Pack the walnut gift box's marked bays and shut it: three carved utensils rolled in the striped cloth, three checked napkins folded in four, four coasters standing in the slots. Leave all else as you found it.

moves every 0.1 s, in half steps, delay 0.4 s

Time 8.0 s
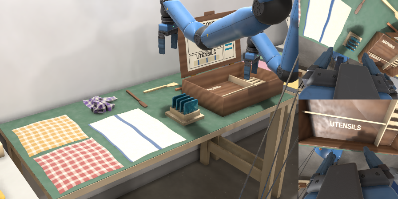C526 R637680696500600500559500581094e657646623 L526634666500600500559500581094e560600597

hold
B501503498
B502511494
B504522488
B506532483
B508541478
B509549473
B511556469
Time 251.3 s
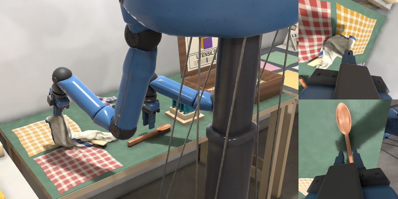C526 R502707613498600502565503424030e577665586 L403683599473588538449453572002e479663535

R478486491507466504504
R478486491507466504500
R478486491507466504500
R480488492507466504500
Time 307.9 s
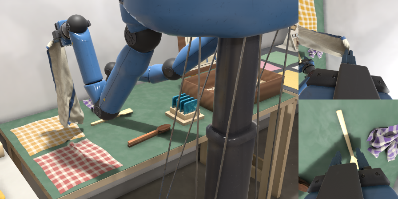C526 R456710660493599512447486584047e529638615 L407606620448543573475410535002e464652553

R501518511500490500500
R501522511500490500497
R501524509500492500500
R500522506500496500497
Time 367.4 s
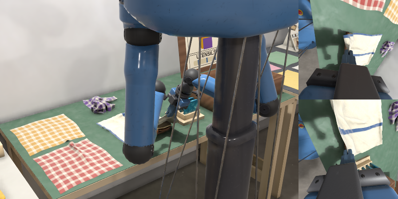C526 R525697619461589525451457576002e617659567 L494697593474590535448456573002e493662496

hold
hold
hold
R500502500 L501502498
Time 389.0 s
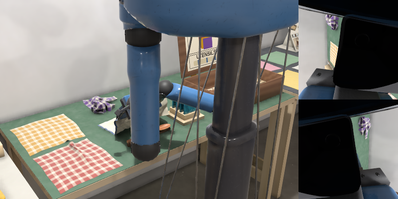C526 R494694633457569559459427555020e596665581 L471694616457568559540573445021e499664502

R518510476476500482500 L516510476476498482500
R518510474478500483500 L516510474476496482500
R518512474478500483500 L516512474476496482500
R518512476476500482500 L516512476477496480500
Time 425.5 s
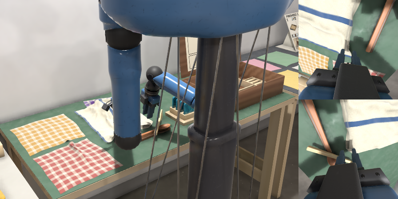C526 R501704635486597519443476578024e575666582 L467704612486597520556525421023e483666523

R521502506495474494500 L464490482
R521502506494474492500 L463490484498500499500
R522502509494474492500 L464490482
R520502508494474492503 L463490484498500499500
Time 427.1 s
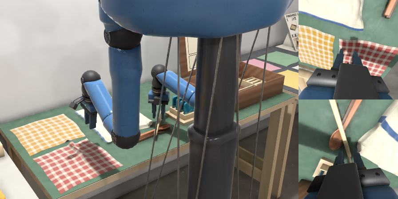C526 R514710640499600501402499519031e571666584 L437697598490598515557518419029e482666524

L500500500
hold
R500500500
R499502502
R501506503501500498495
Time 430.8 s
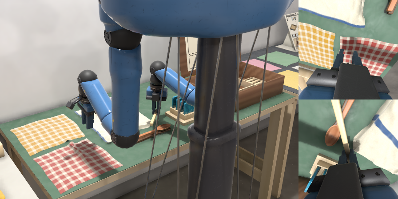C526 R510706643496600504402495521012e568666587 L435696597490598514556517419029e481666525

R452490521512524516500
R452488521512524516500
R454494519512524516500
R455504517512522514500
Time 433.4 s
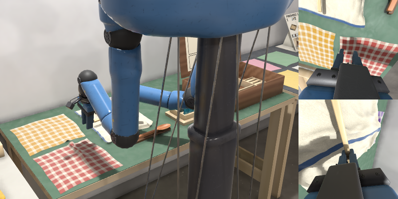C526 R466713661480578560454439564012e550663593 L435696597490598514556517419029e481666525

R500508500500498500500
R500504500
R501502498500498500500
hold
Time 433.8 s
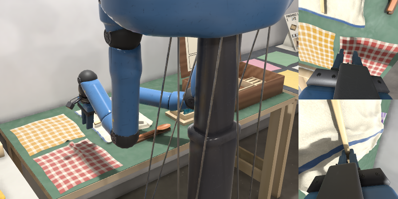C526 R466716661479578559453439563012e550663593 L435696597490598514556517419029e481666525

hold
hold
R500498500500500500522
hold
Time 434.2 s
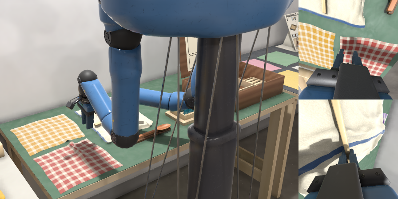C526 R465717660478578559452439563012e551663593 L435696597490598514556517419029e481666525

hold
hold
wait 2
R503498499500500500506
R503498497
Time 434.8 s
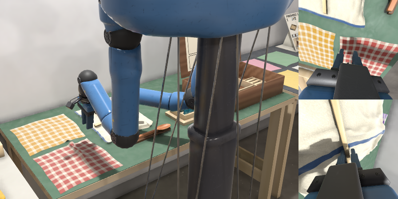C526 R465717660478578559452439563026e551663593 L435696597490598514556517419029e481666525

R504498495500500500504
R504496493
R507494492
R506490494
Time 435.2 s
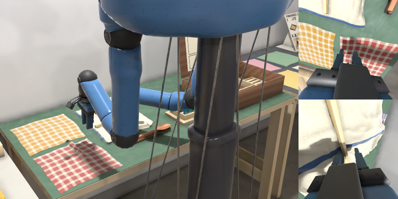C526 R466717660478578559452439563039e551663593 L435696597490598514556517419029e481666525

R506490494
R504488493
R504488493
R504486495
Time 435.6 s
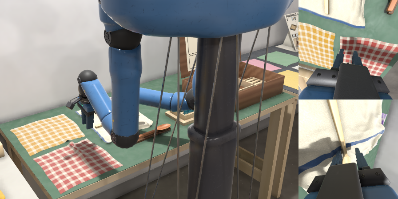C526 R467716659478578559452439563044e552663592 L435696597490598514556517419029e481666525

R504484495
R504478493
R507474490496500499500
R510474486489500496500
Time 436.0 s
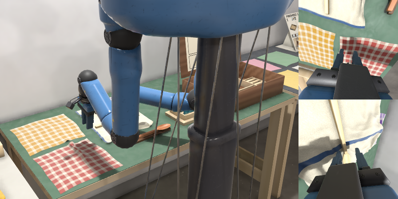C526 R468713657478578559452439563044e554664591 L435696597490598514556517419029e481666525

R510480486483498495500
R508486488479498494500
R508490488477498493500
R508490488475498494500
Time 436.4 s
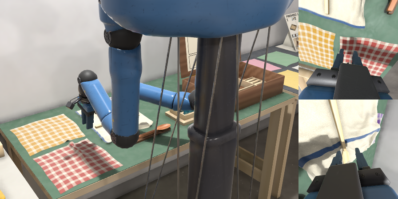C526 R469708655479579557451441564044e555664591 L435696597490598514556517419029e481666525

R510490488475498494500
R510488488476498495500
R508490488477498493500
R507492490479498494500
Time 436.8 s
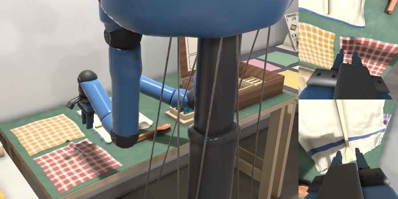C526 R471705652482588543448454572044e554664592 L435696597490598514556517419029e481666525

R507494492485498495500
R504494495490498497500
R503496497494500498500
hold
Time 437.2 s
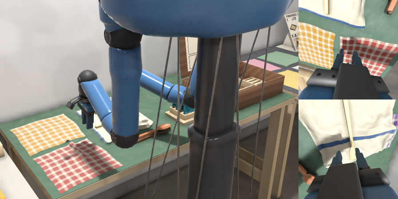C526 R473703650485595526445470578044e551663595 L435696597490598514556517419029e481666525

R500500500
hold
hold
R506500494
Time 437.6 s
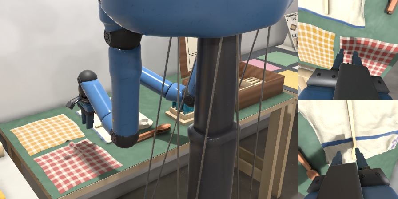C526 R474702649487597520444476579044e549662597 L435696597490598514556517419029e481666525

R512500487498500499500
R520502475496500499500
R530504465497500497500
R539506455495500496500
R543504450493500496500
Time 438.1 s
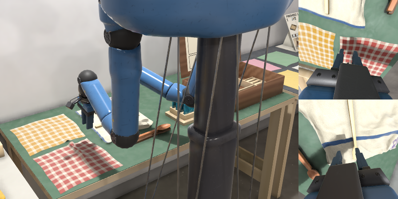C526 R475702648487597519444476579044e549662597 L435696597490598514556517419029e481666525

R543504448493500496500
R545506449495500496500
R545506449495500496500
R545506449494500494500
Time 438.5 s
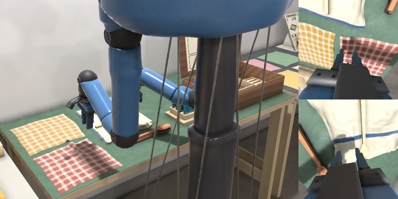C526 R482703640489598516443481580044e555664593 L435696597490598514556517419029e481666525

R543508448492500493500
R543512450492498493500
R536522459490498493500
R528528469488496492500
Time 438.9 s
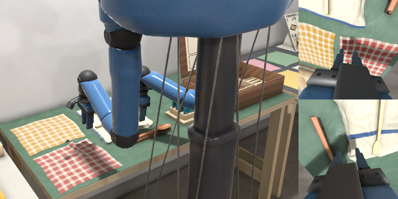C526 R491704628492599512443485581044e565665587 L435696597490598514556517419029e481666525

R519524479492496493500
R512514487495498496500
R506506494
R503502499498500499500
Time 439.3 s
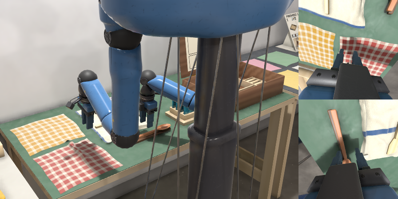C526 R500708618497600505441494581044e573666583 L435696597490598514556517419029e481666525

hold
hold
R498502499500500500497
R500506500500500500494
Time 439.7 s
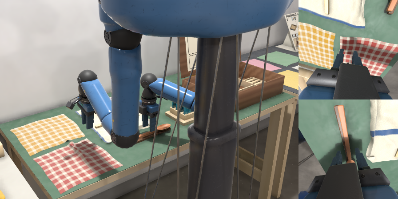C526 R502711616499600501440498580044e575666582 L435696597490598514556517419029e481666525

R501510498
R503514497498502499492
R503518497
R503522497499502497500
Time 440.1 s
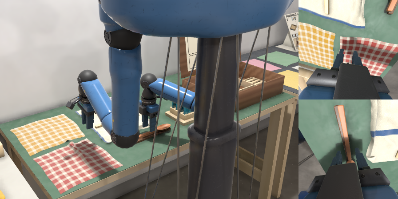C526 R502712616499600501440499580044e574666582 L435696597490598514556517419029e481666525

R501524498
R498524499
R500520500
R503516499
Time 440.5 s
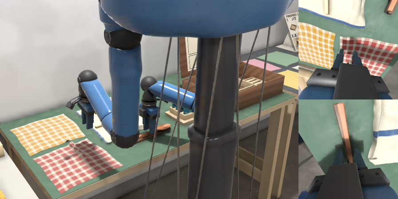C526 R503715615500600500441500581036e575666582 L435696597490598514556517419029e481666525

R500512500
R500508500
hold
hold
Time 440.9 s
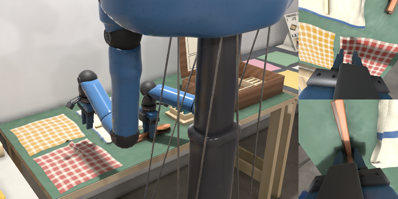C526 R503720615501600500441501581036e575666582 L435696597490598514556517419029e481666525

hold
R500500500500500500464
hold
hold
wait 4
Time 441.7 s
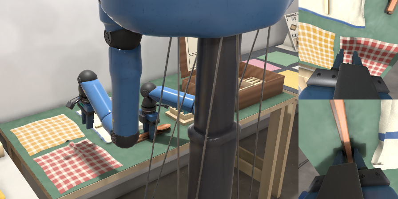C526 R503722615501600500441501581036e575666582 L435696597490598514556517419029e481666525

hold
hold
hold
R500494500
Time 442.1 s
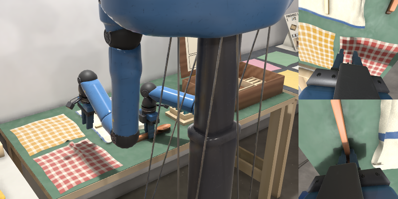C526 R503722615501600500441501581013e575666582 L435696597490598514556517419029e481666525

R500490500
R500482500
R500476500
R497472503
R491472508
R485476514
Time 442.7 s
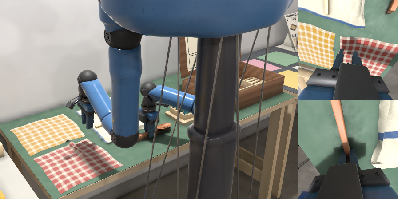C526 R503720615501600500441501581013e575666582 L435696597490598514556517419029e481666525

R479484521
R476488524
R476488524
R479488521
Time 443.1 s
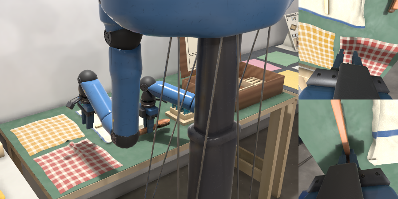C526 R501714616500600500441500581013e574666583 L435696597490598514556517419029e481666525

R482490517
R488492513
R493496508
hold
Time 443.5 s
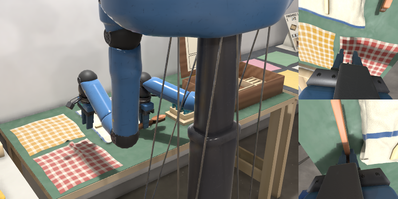C526 R496712621501600500441501581013e567666586 L435696597490598514556517419029e481666525

hold
R500498500
hold
hold
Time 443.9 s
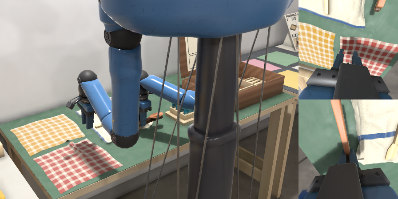C526 R494710624501600500441501581013e564665588 L435696597490598514556517419029e481666525

hold
R497500503
R491500510
R480498519
R470496529
R464496537501500503500
R460498540
R460496542
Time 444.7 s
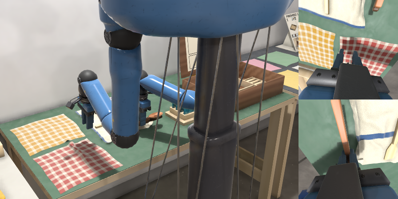C526 R493710625501600500441501581013e562665589 L435696597490598514556517419029e481666525

R460496542502502501500
R460496542
R460496542
R460496542
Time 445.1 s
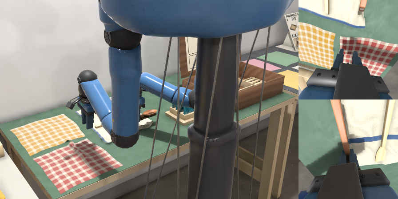C526 R485710633500600500441500581013e554664594 L435696597490598514556517419029e481666525

R458498541
R460502540
R464508537502502501500
R471516533
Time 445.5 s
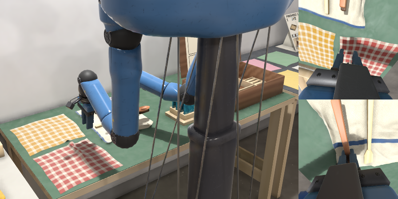C526 R477709642500600501442499581013e544660600 L435696597490598514556517419029e481666525

R477522526
R485518516
R491510510
R496504505
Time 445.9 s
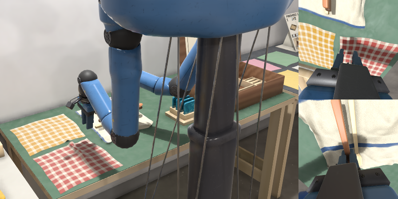C526 R468710651500600501442499582013e535655607 L435696597490598514556517419029e481666525

hold
hold
hold
hold
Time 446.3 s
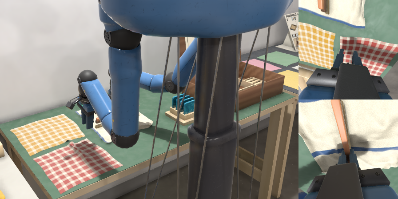C526 R464714655500600501443499582013e531652611 L435696597490598514556517419029e481666525

R501500498
R501502498
R498504499
R498504499
R500506500
R500508500
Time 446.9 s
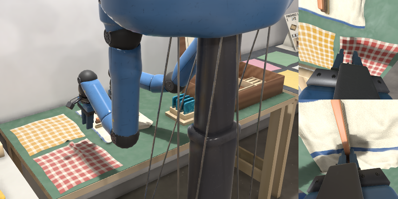C526 R464715656500600501443499582013e531652611 L435696597490598514556517419029e481666525

R500508500
R500506500
hold
hold
